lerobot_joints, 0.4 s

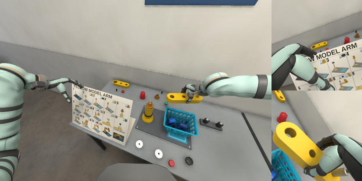R joints 103 86 -108 126 73 -59 92, 465 -272 242, 0 0 -100, 100 1 0, 48, tips 12 9 104, 20 70 105, 5 70 105. L joints 23 49 20 122 114 -121 75, 418 308 310, -3 -42 -91, -100 9 0, 81, tips 13 10 103, 18 -89 104, 3 -90 105. Torso joints 298. Base. Head 2 40. Camera 114 1 631, 72 2 -70, 3 -100 0
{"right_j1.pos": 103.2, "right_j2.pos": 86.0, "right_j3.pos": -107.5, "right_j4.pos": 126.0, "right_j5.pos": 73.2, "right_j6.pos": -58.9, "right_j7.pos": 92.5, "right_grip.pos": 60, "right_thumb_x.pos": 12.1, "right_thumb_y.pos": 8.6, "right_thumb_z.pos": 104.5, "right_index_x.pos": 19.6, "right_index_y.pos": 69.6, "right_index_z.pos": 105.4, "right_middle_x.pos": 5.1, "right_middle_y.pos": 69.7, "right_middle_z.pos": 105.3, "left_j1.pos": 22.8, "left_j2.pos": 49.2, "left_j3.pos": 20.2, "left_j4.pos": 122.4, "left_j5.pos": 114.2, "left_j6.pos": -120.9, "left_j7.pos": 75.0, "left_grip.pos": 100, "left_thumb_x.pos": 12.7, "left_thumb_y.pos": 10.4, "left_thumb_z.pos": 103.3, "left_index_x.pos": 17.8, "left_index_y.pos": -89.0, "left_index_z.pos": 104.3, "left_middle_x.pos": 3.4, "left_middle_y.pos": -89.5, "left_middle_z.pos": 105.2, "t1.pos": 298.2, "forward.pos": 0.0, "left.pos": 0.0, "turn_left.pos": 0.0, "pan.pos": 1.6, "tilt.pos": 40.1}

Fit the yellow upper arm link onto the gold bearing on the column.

{"right_j1.pos": 114.7, "right_j2.pos": 73.3, "right_j3.pos": -109.3, "right_j4.pos": 131.4, "right_j5.pos": 86.8, "right_j6.pos": -83.0, "right_j7.pos": 129.7, "right_grip.pos": 42, "right_thumb_x.pos": 13.4, "right_thumb_y.pos": 31.6, "right_thumb_z.pos": 100.5, "right_index_x.pos": 18.8, "right_index_y.pos": 58.6, "right_index_z.pos": 104.4, "right_middle_x.pos": 4.9, "right_middle_y.pos": 58.5, "right_middle_z.pos": 103.1, "left_j1.pos": 22.8, "left_j2.pos": 49.2, "left_j3.pos": 20.2, "left_j4.pos": 122.4, "left_j5.pos": 114.2, "left_j6.pos": -120.9, "left_j7.pos": 75.0, "left_grip.pos": 100, "left_thumb_x.pos": 12.7, "left_thumb_y.pos": 10.3, "left_thumb_z.pos": 103.3, "left_index_x.pos": 17.8, "left_index_y.pos": -89.0, "left_index_z.pos": 104.3, "left_middle_x.pos": 3.4, "left_middle_y.pos": -89.5, "left_middle_z.pos": 105.2, "t1.pos": 298.2, "forward.pos": 0.0, "left.pos": 0.0, "turn_left.pos": 0.0, "pan.pos": 1.6, "tilt.pos": 40.1}
